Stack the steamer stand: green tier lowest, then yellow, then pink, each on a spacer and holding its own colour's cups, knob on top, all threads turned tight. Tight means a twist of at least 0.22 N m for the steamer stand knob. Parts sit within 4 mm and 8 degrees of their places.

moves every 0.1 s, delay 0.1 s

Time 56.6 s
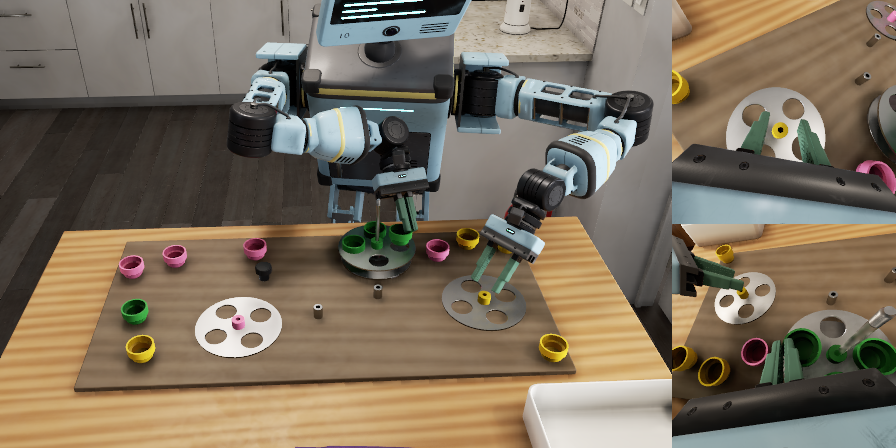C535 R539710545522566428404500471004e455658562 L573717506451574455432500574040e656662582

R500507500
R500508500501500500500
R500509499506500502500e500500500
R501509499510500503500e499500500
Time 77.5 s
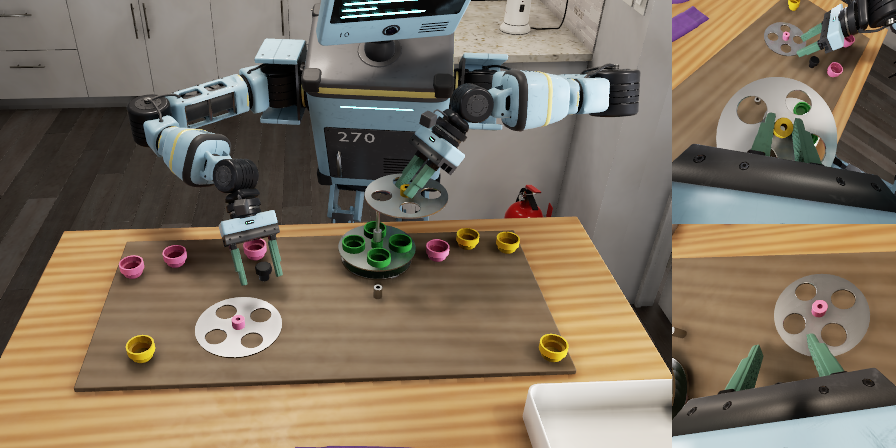C535 R459715509523574437406500466062e393670599 L530680539440575471457500590025e639641569

R456497464499517500500e505499493 L476511508500501501500
R456499465499516501500e508500489 L485512501
R457498465500516501500e510500487 L494507498
R457499465500516500500e512500485
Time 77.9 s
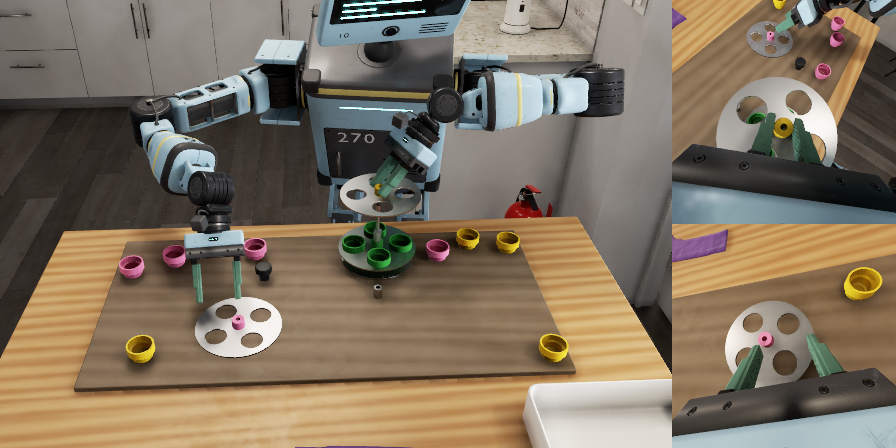C535 R439714493507574433400500490062e395670596 L519685543439574472459500591025e629639563

R456500466500517500500e515500481
R457499466499517501500
R461499468499515501500
R465500472500513501500
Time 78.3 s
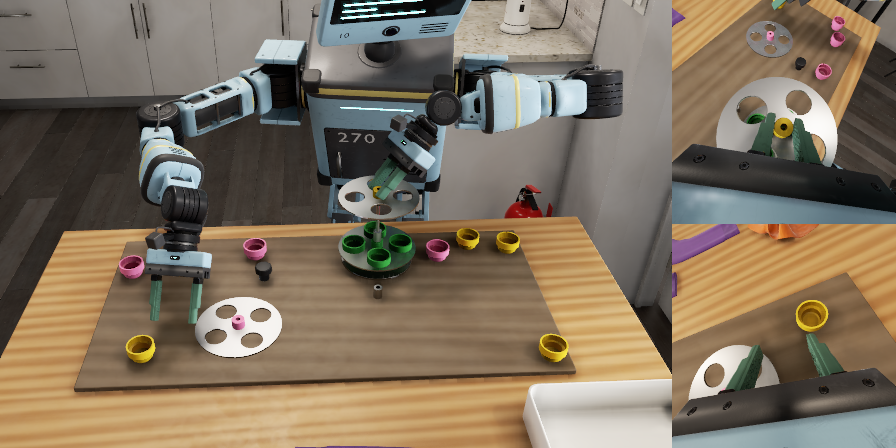C535 R420714479490574434401500515062e402670588 L519685543439574472459500591025e629639563

R474501479500509500500 L500500500
R484502487499505500500
R493501494
R498500498500501501500
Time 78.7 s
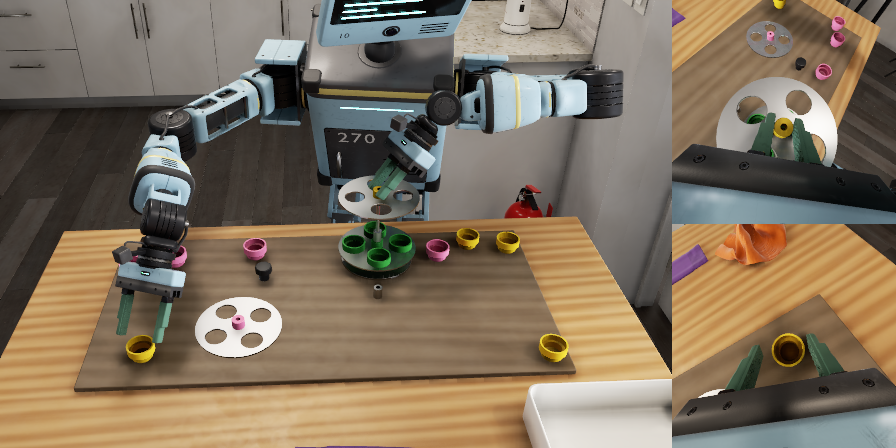C535 R408715469481574436404501529062e409671581 L519685543439574472459500591025e629639563

hold
hold
L500501500
L499503500
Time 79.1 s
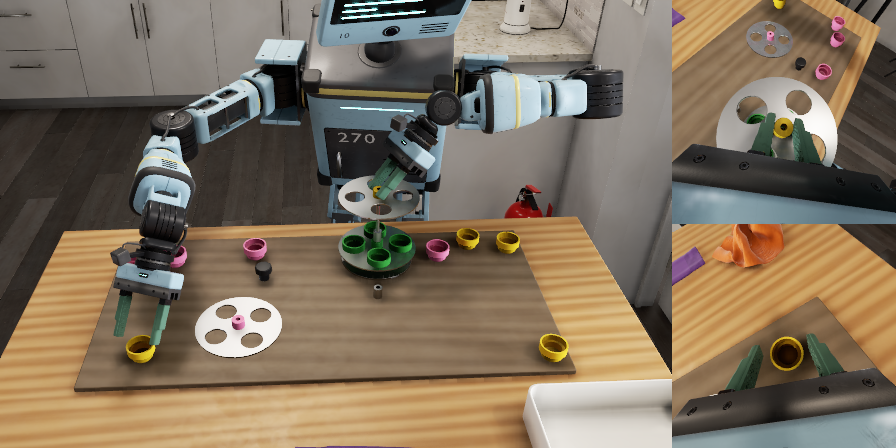C535 R408715469480574436405500530062e410671580 L519685543439574472459500591025e629639563

L499505500
L500507500
L500506500
L500505500
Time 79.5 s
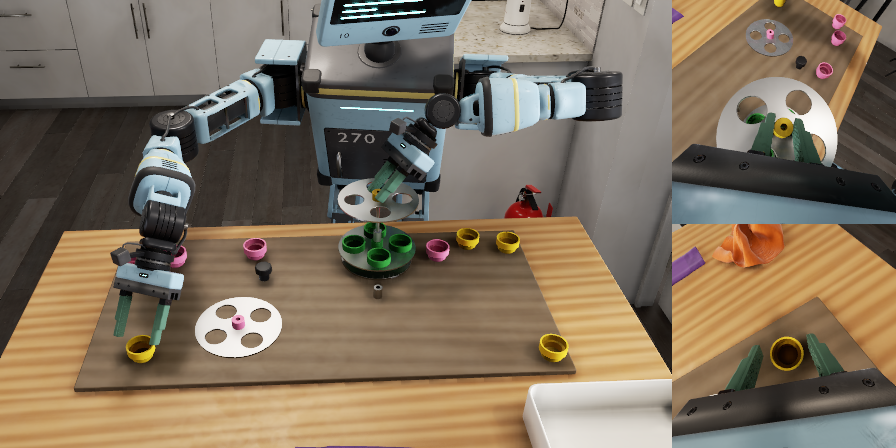C535 R408715469480574436405500530062e410671580 L518688543439574472459500591025e629640562

L500503500
hold
hold
L500507500
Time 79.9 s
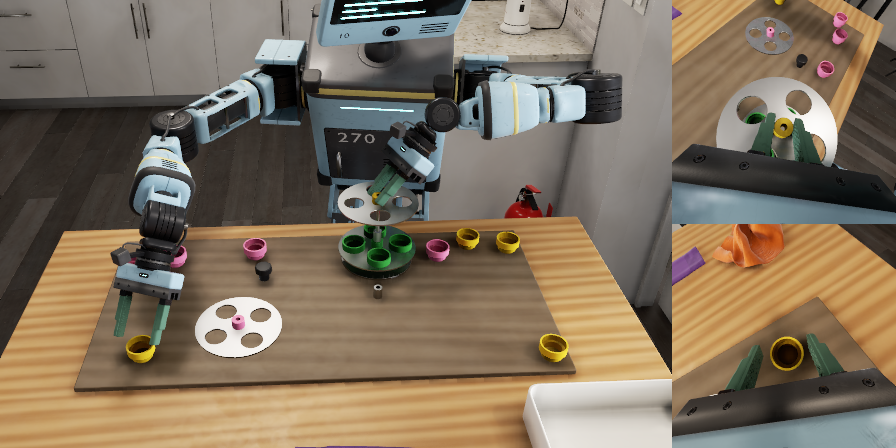C535 R408715469480574436405500530062e410671580 L518689543439574472459500591025e629641562

L500515500
L500524500
R500501500 L500529500e498511495
R500505500 L500527500
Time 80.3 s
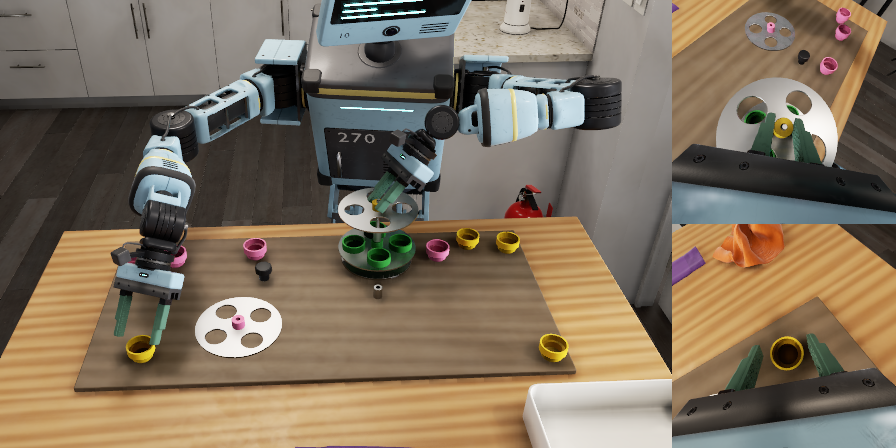C535 R408715469480574436405500530062e410671580 L519695543439574472459500591025e628645561

R500509500 L500523500
R500511499 L500517500
R500511500 L500511500
R500508500 L500506500
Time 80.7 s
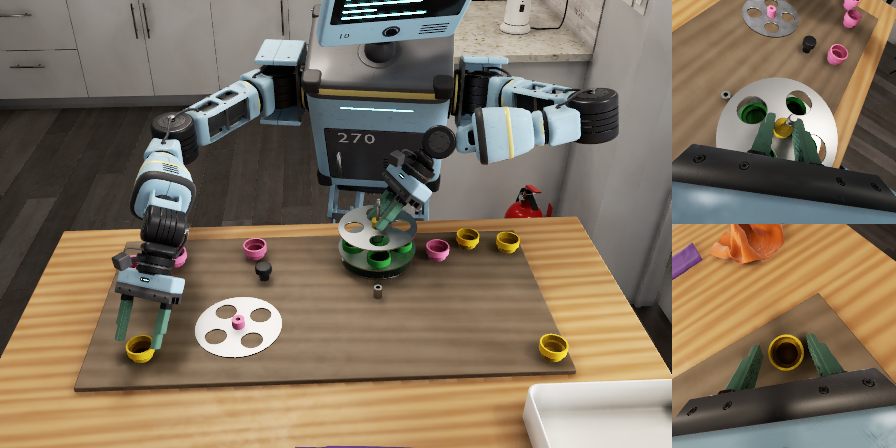C535 R408718469480574436405500530062e410673580 L519705543439574472459500591025e628650559

R499505500
R500503500
hold
hold
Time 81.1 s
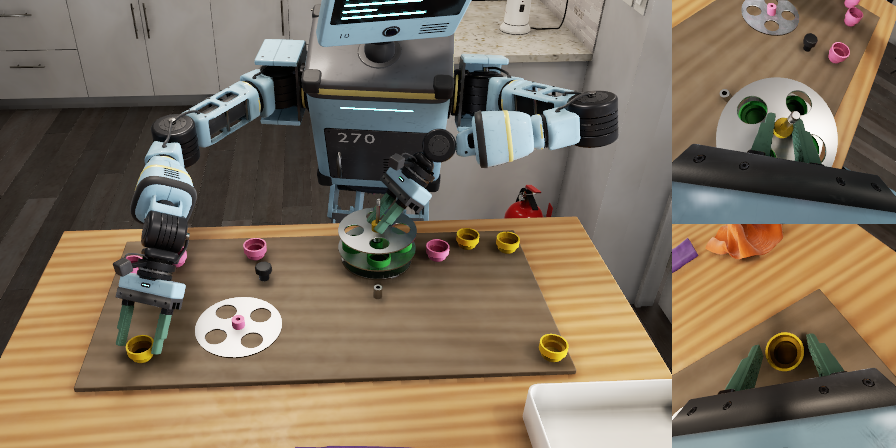C535 R408720469480574436405500530062e410674580 L519707543439574472459500591025e628651558

R500500500500500500483 L500502500500500500512
hold
hold
hold
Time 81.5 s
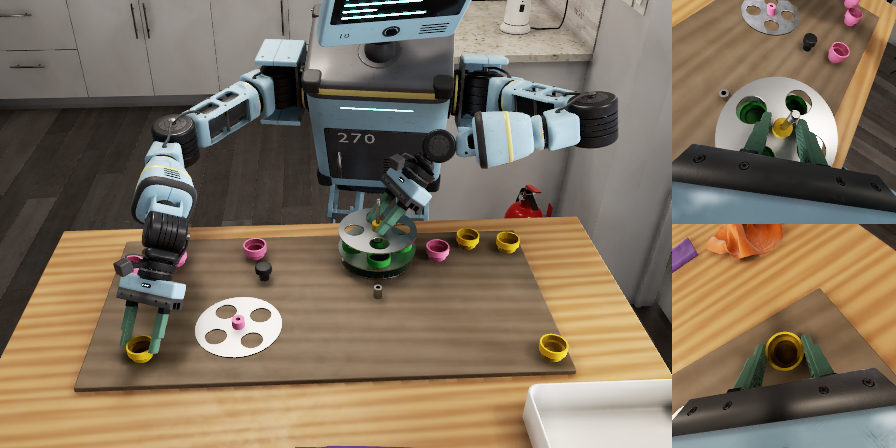C535 R408720469480574436405500530048e410674580 L518707543439574472459500591037e628651558

R501499501 L502500500
R506495507 L509495502
R514490514500499500500 L518489504
R527487523500494500500 L530485503e529493522
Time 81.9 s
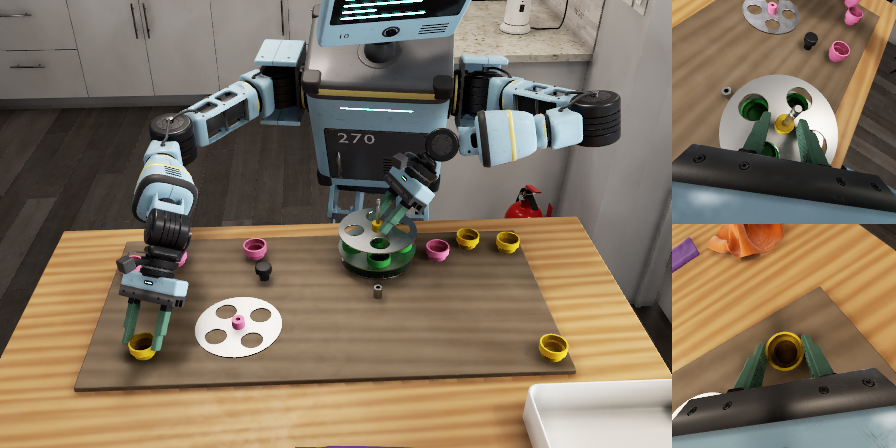C535 R410719471480574436404500529048e409673581 L521706543439574472459500591037e629651559

R537487528500488500500 L541486498500501500525e538496531
R543489530500485500500 L545491488e540503534
R546492530500483499500 L544498480
R547494530500483499500e487494515 L541503472
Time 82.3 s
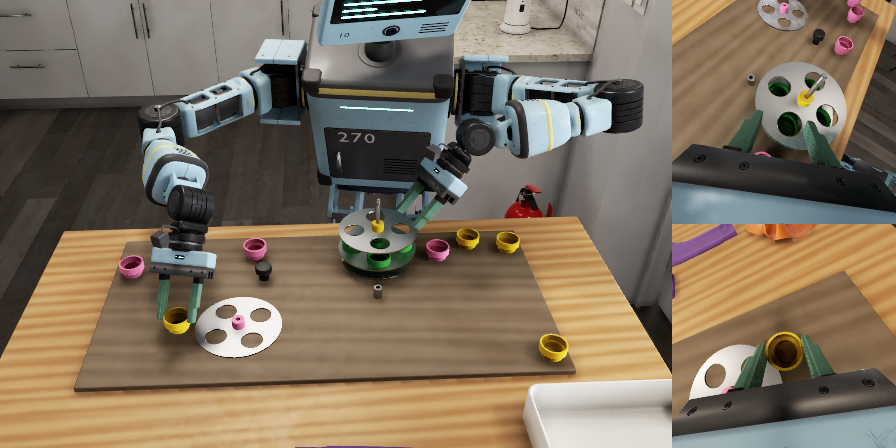C535 R426714483491574433401500512048e401671589 L539701540438574472460500591062e645650571

R547494530501483499500 L538508468
R547493531501482500500 L535511465
R547493531500482500500 L533513463
R547492531500482499500 L532513462500501500500
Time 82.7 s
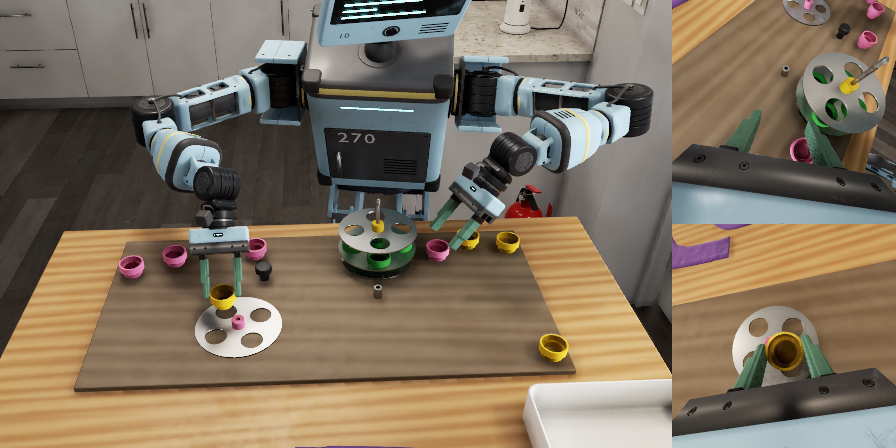C535 R446711496509574433401500487048e396669595 L555705526439574473459500591062e654656580

R546491531501482499500e498493503 L531512462
R546490531501482500500 L531511462
R546490531500483500500 L531510461
R546491532500483500500 L531510460
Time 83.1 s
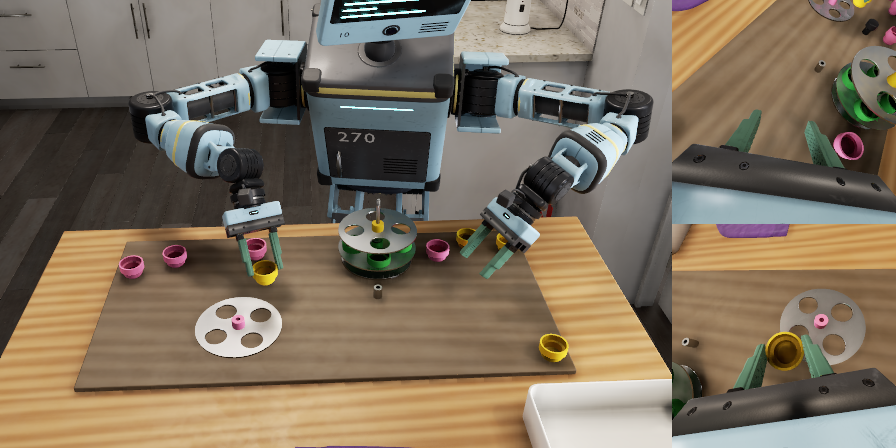C535 R466707510526574438408499461048e395667596 L569710510438574474460500592062e655661581

R545488533500482499500 L530508459e492504489
R544487533501482499500 L529507459500501500500e488503485
R543487533501483500500 L528504458
R544487533500483500500e509490489 L528504457
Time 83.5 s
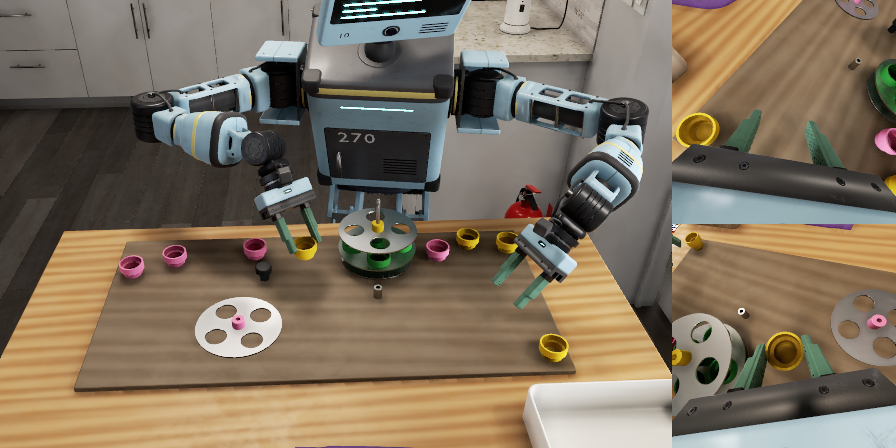C535 R486702524541574447421500439048e397665594 L582713492438574475461499592062e651663576

R543489533500483500500 L528504457
R539489530500484500500 L526504460
R534491527501486499500 L522505466
R526495520501490499500 L515506476
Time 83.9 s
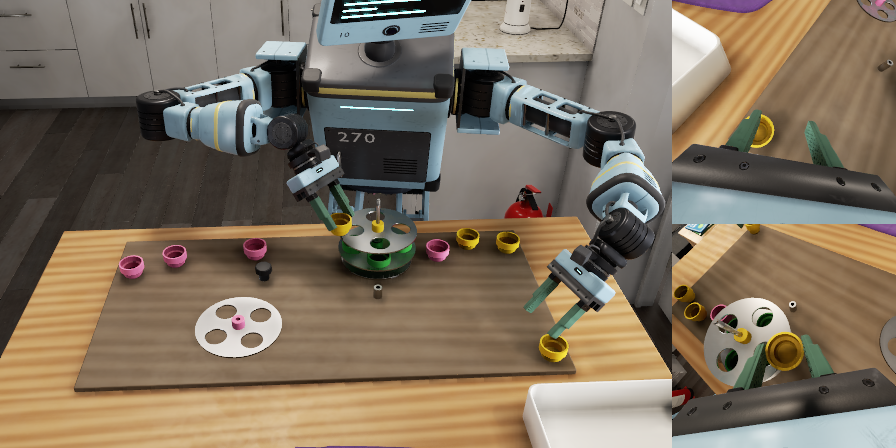C535 R503697538552574458438499422048e402662588 L594715475438574475462499592062e642666566

R517498513500493500500 L509506485
R508500507500496500500 L505504493
R502500502 L502501497499500500500
hold
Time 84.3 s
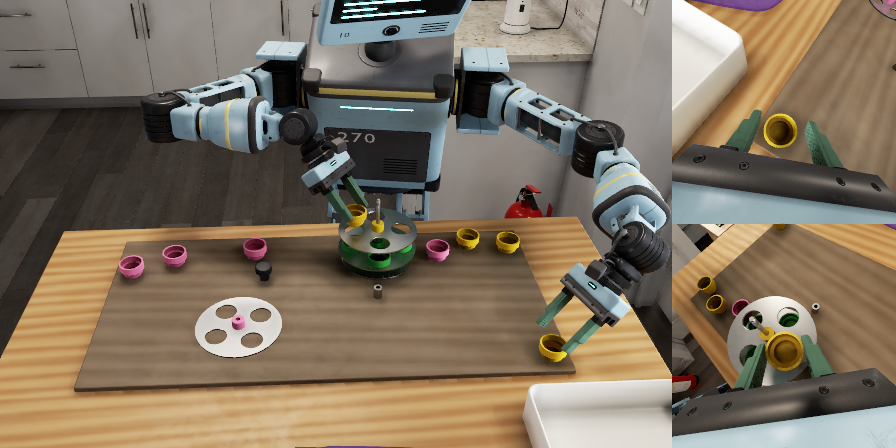C535 R510696543556574463445500416048e405661585 L597717470438574475461499592062e635669560

hold
R501505498504500506500
R501510497507500511500e518488486
R502510498505500509500e514491489
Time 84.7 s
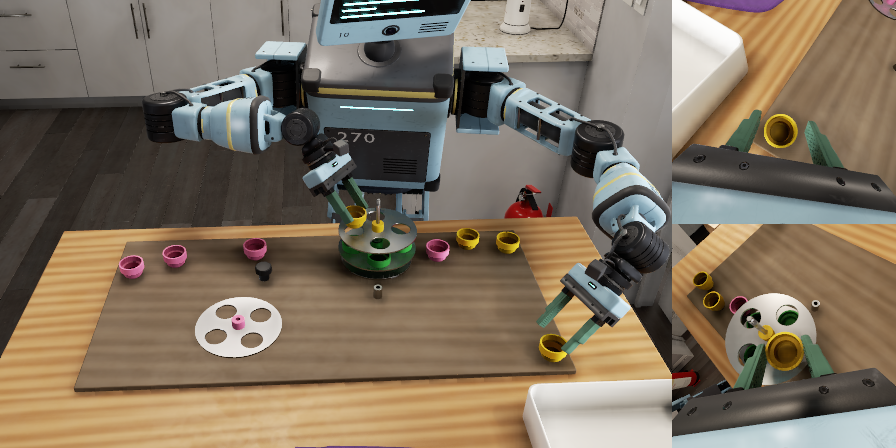C535 R510698542552579466445500416048e407661583 L597717470438574474461500592062e634669560

R501509499502500504500e506498495 L501502500
R500509500501500501500 L500505501
R499507500500500499500 L500507500
R499508500497500495500 L500510500
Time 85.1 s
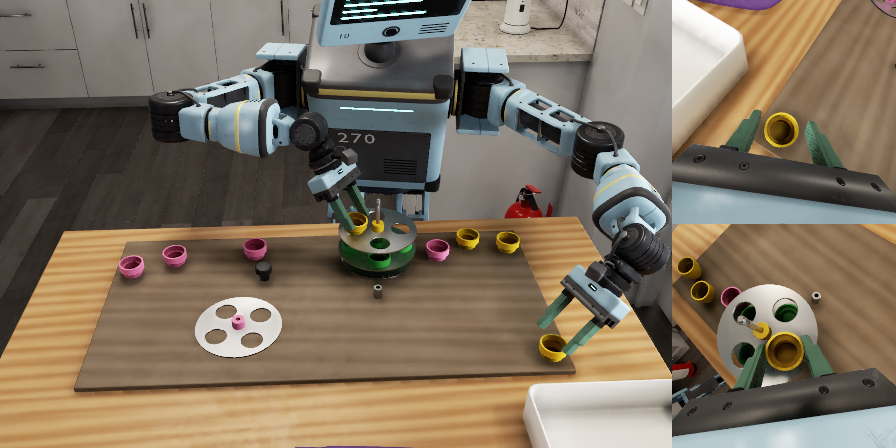C535 R510702542547583469445500416048e411659580 L597719470438574474461500592062e635670561

R499508500494500491500 L500511500
R498506501495500492500 L499509500
R498504501497500495500 L499505500
R500502501498500497500 L500503500
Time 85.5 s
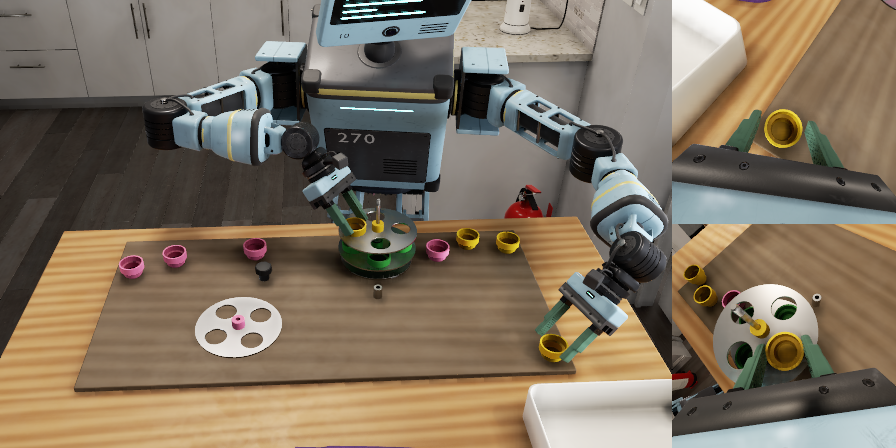C535 R510705542555575464445500416048e406664584 L597723470438574474461500592062e634672560

hold
hold
R500500500500500501510 L500499500500500500484
hold
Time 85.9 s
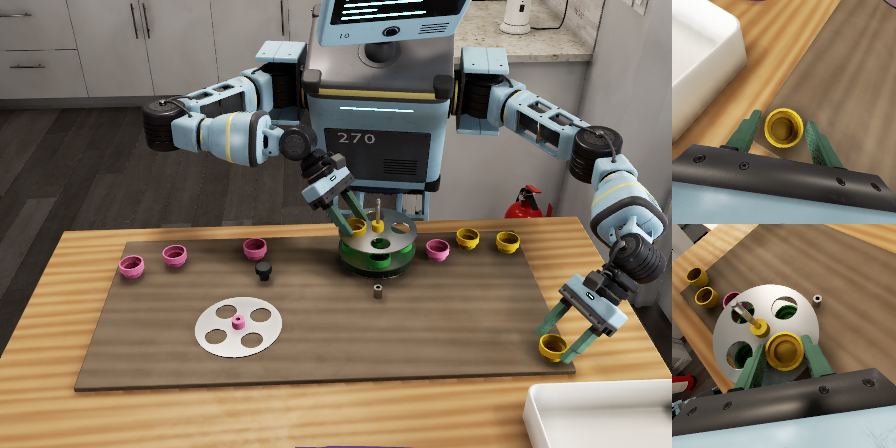C535 R510705542556574463445500416048e405666585 L598723470438574474461500592062e634672560

hold
hold
R500498500 L499499501
R500492500 L495493505500504500500
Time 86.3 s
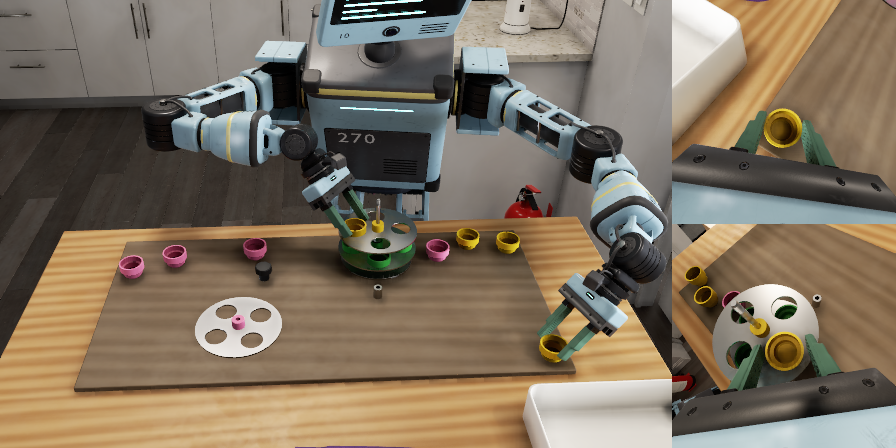C535 R510705542556574463445499416058e405665584 L597723470438574474461500592049e634672560

R500483500 L489486510500508499500
R502470500e501483500 L479481518500513499500
R506461500500500500504e506477497 L470479525500516500500
R514463502e512476493 L466478528500518501500e501486501
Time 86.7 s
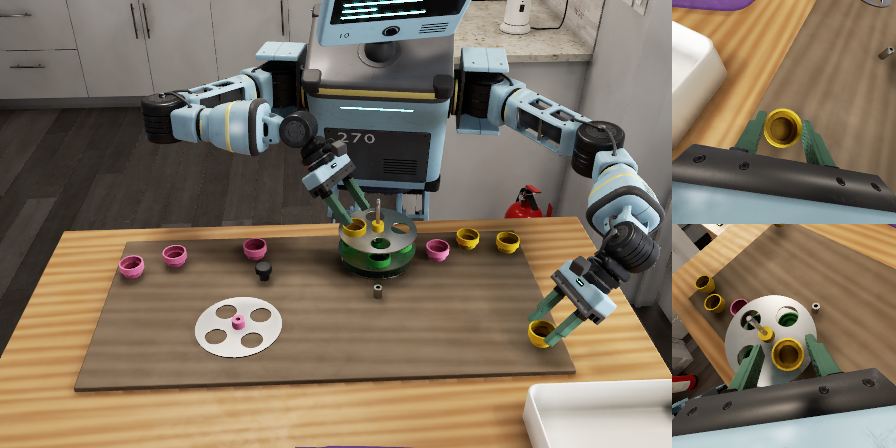C535 R510695542556574463445499416058e406661584 L591716475436575483475500597049e635669561

R522473504e518480488 L465481530500518500500e500487500
R532487506500498500500 L463481530500519500500
R540503507500495500500 L463485531501519500500
R544514508500490499500 L462485530500518500500
